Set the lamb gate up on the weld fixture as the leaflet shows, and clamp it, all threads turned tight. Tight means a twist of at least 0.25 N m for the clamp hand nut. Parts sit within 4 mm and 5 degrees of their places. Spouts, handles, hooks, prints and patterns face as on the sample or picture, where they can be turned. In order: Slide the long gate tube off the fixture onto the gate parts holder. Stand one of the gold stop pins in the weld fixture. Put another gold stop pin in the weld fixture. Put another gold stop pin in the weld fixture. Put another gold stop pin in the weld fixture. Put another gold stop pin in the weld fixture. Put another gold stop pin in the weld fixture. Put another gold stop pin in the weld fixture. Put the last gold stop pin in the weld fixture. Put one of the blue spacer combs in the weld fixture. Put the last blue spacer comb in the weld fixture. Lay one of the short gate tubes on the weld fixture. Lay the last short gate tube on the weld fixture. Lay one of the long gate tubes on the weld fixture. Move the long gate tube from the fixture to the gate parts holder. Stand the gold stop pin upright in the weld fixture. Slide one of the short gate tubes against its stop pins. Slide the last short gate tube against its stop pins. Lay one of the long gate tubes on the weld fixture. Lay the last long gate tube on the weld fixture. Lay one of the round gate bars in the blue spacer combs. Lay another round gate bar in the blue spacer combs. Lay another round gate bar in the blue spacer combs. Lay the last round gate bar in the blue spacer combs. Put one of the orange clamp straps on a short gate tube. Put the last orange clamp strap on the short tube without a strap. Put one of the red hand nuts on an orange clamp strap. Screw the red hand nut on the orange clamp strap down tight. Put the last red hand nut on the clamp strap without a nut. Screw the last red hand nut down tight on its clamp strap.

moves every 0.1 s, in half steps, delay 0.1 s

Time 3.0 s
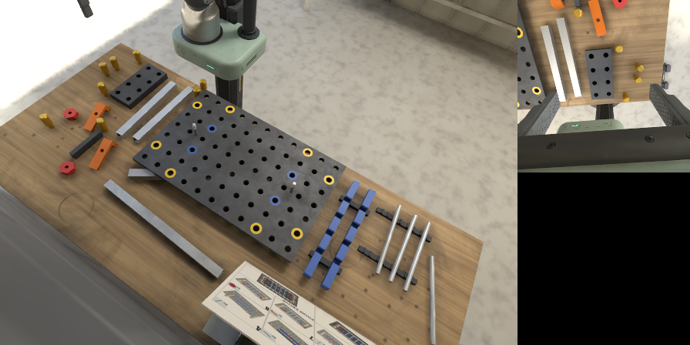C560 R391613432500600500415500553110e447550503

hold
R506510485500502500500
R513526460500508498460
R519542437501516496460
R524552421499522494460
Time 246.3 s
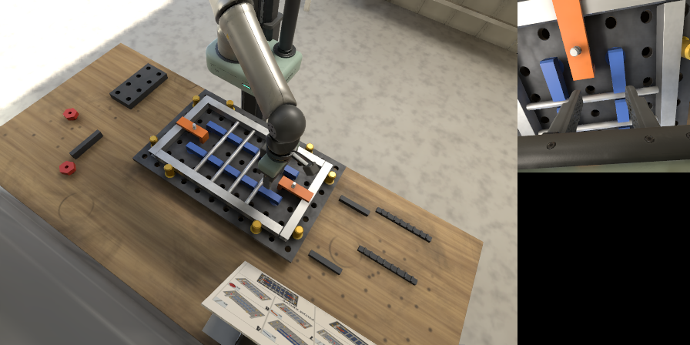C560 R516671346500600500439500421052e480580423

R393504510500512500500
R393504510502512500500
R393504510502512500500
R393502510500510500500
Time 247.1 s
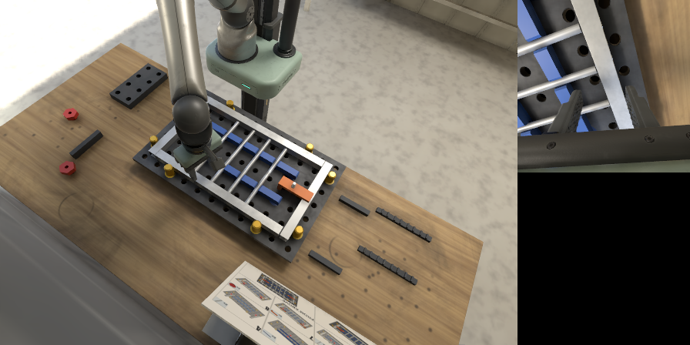C560 R469673351500600500426500433052e460577433

R393504510500512500500
R393504510500512500500
R393502510500512500500
R391504510500512502500
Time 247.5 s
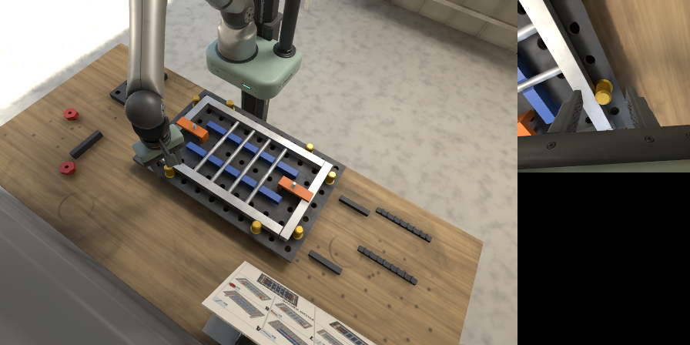C560 R445673353501600500420500440052e451579436

R391504510500512502500
R395504509500512500500
R393504510500512500500
R393504510500512500500
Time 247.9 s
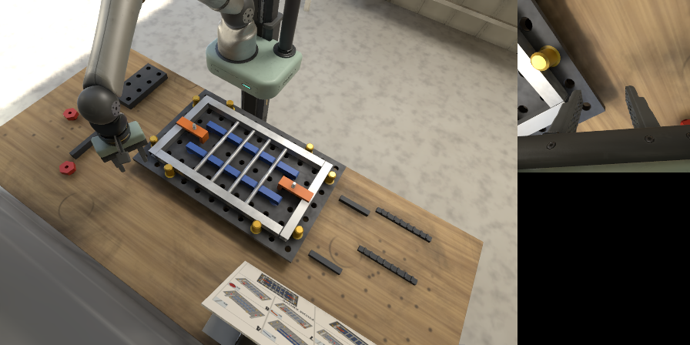C560 R421674355500600500415500448052e442584438

R393502510500512500500
R393504510500510502500
R393504510500510502500
R393504510500512500500
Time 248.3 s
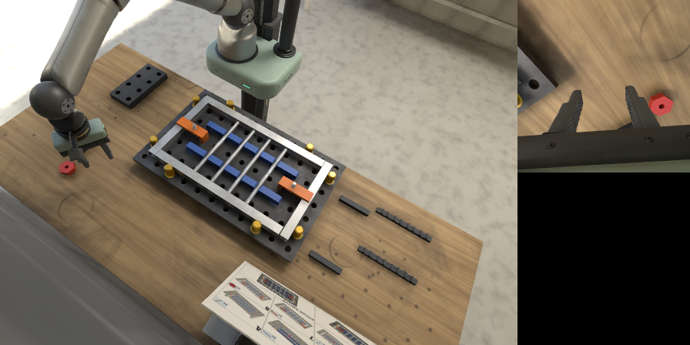C560 R397675358500600500411500455052e434593437

R393508510500512500500
R399514509500512500500
R418526508500510502500
R448542504500508502500
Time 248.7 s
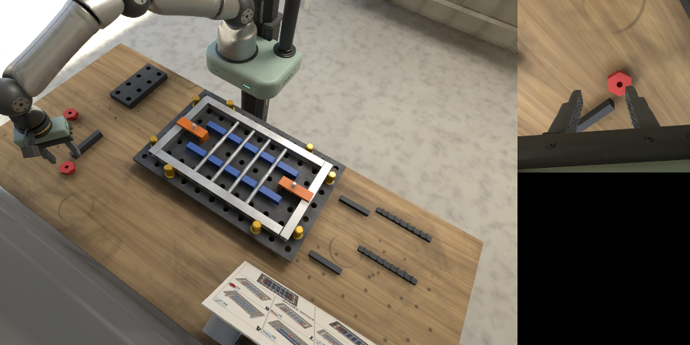C560 R375679360500600500407500463052e427608434

R477538501500506500500
R492518498
R498502500
hold
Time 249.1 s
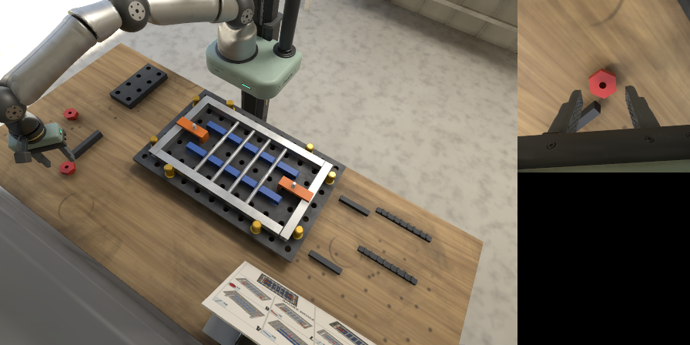C560 R372683360501600500406500465052e425613432

hold
R502518500500500502500
R502534500500498502500
R502540500
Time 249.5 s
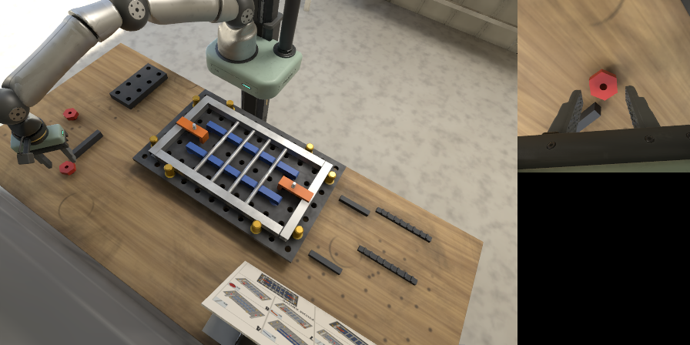C560 R373687360500600500406500465052e425613433

R500538500
R500534500e491516502
R500528500
R500516500
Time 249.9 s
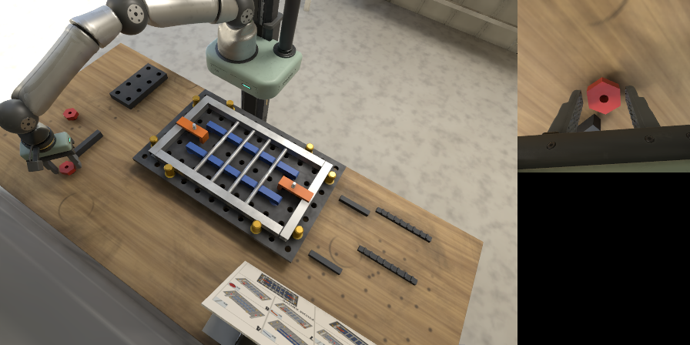C560 R373695360500600500407500465052e423616433

hold
hold
R500498500500500500460
R500498500500500500460
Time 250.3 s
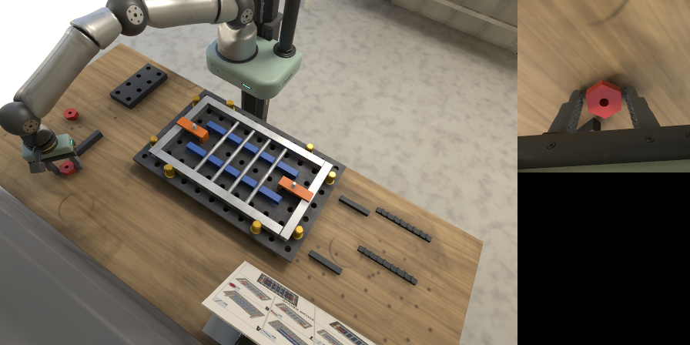C560 R373695360500600500407500465043e423616433

R500500500500500500460
R500500500500500500490
R500496500500500500490
R502474500500498500490
R504450501500496500500
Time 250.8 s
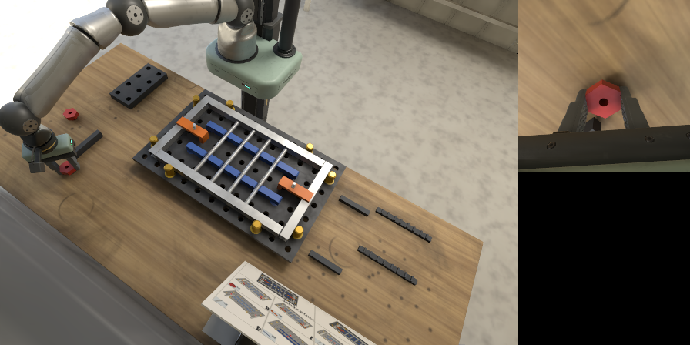C560 R373694360500600500407500464037e424615433

R519434506500484500500
R536430512502472500500
R557440521502466500500
R570456525500466500500
